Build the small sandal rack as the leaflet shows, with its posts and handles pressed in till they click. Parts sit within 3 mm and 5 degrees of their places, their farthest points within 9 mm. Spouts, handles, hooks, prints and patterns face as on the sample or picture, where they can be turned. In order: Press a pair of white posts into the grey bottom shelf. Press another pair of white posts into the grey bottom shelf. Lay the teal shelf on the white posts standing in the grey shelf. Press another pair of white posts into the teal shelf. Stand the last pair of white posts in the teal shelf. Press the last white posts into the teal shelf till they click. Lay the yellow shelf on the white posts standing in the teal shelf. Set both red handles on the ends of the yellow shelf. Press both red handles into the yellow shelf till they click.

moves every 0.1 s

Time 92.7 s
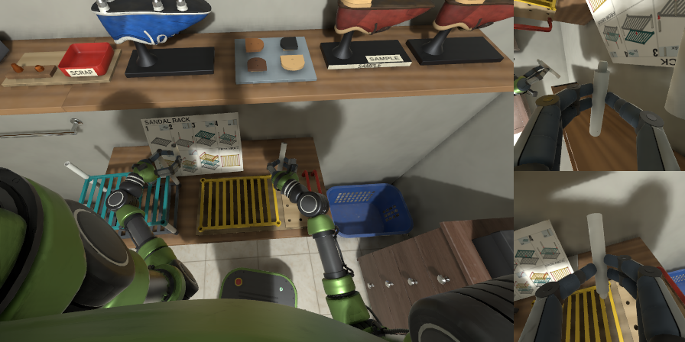C561 R526675355499545589599514494010t500488642i512514646m488516646e561655220 L427675363581507558443488581013t500515644i512485645m488485645e449657253

hold
hold
hold
hold
hold
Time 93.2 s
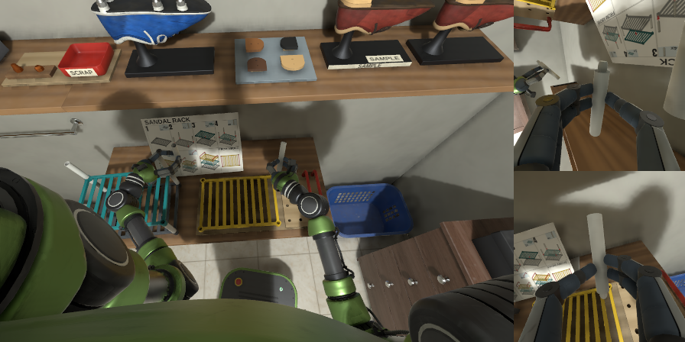C561 R525675355498543590599514495010t500488642i512514645m488516646e561655219 L427675363581507559442488581013t500515644i512485645m488485645e449657252

B496506505
Rt500534479i500466479m500463477 B489515514
B481525524
L494500496500500499500 B474534532
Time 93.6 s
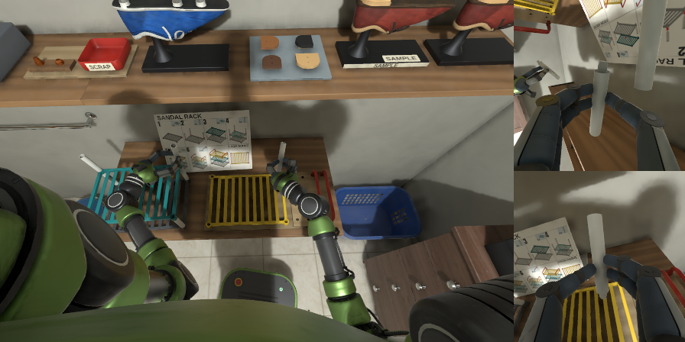C562 R524675354498544590599515495010t500487643i512513645m488515646e560655218 L425675362581508559442488581013t500515644i512485645m488485645e448656252

B468542539
B464547544
B462550546
B462550546
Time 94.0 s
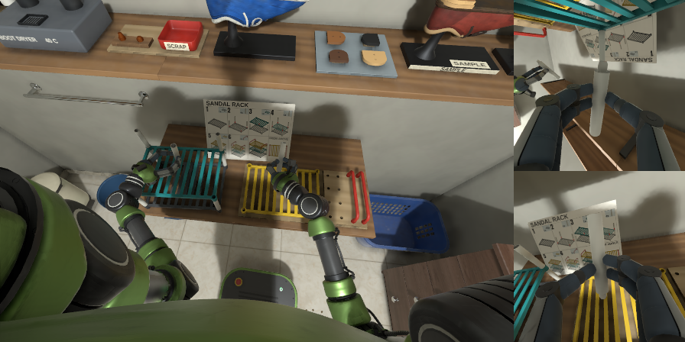C561 R526674355498543590599514495010t500487643i512513645m488515646e565655219 L427675362581507559442488581013t500515644i512485645m488485645e454657254

B463547545
B467542541
L503498499 B472536535
B478528527
